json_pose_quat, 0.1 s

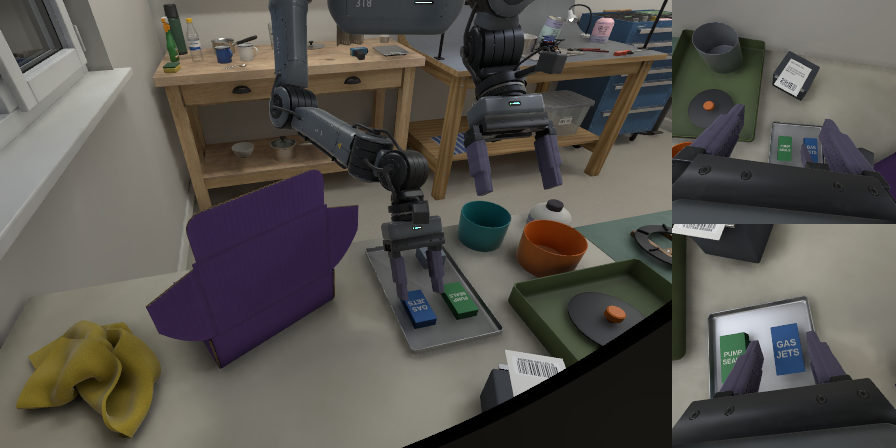R 604 53 58, 57 19 -80, 32 -95 0, 55. L 581 167 264, 69 17 -70, 24 -97 0, 94. Camera 1052 -50 533, -79 -8 -60, -9 100 -1
{"right": {"position": [0.604, 0.053, 0.058], "rotation": [0.050, -0.935, -0.153, -0.315], "gripper": 0.055}, "left": {"position": [0.581, 0.167, 0.264], "rotation": [0.046, -0.916, -0.114, -0.382], "gripper": 0.094}}

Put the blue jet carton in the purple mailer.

{"right": {"position": [0.609, 0.054, 0.044]}}
